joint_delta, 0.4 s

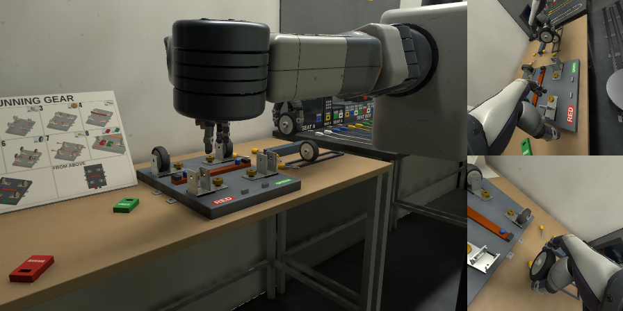R joints 91 30 -88 130 57 -103 104, 447 -62 979, 0 0 -100, 99 -16 0, 68, tips 15 4 125, 24 87 126, 6 85 125, -10 42 56, -22 42 51. L joints 72 88 -67 126 109 -61 -28, 400 286 989, 0 0 -100, -47 88 0, 84, tips 15 3 124, 24 -96 125, 7 -97 125, -10 -40 66, -22 -39 60. Torso joints 658. Base. Camera -167 830 1164, 66 -70 -25, -73 -68 -2

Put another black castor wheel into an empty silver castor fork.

R555304429379539526603486t501517500i499491500m500492499r500500500l500500500 L502499502501500499503501t500501500i500500500m500500500r500500500l501500500 T498
